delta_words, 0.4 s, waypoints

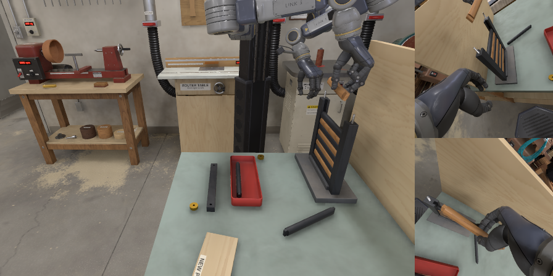R 376 214 695, -29 96 3, 94 29 -18, 12, tips 15 32 124, 23 59 125, 6 58 126, -10 43 56, -22 42 51. L 399 331 994, 0 100 1, -44 -1 90, 33, tips 15 -23 124, 23 -71 125, 6 -70 125, -10 -41 66, -22 -39 59. Base. Camera 578, -1 47 88, 100 3 0

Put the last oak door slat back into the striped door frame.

R right 35 down 45 away 35 tipaway 2 ccw 8 tipleft 2 close 12t501520493i499491497m500489495r501499500l501499501 L right 0 tipaway 0 open 1t500500500i501500500m500500500r500500499l500500500 B500500500
